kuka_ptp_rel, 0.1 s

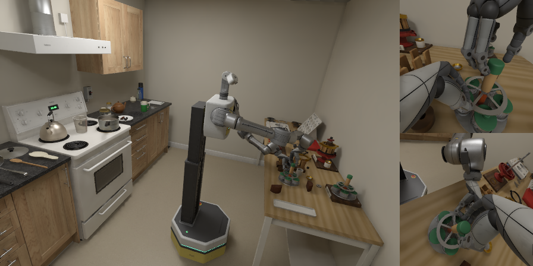R joints 81 20 -81 70 102 -64 -51, 661 57 996, 10 -25 -96, -34 90 -27, 41, tips 14 22 134, 25 79 135, 6 79 135, -11 43 71. L joints 21 34 -48 101 4 -44 98, 643 104 905, 21 -62 -76, -95 -31 -1, 0, tips 19 -44 118, 20 -56 121, 7 -49 68, -11 -47 60. Torso joints 856. Base. Camera 287 -1555 1772, -22 90 -37, 96 28 9

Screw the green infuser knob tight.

R: PTP_REL {A1 0.15, A2 -2.26, A3 1.14, A4 -3.58, A5 0.76, A6 -5.53, A7 -12.84}
R: GRIP(41.1)
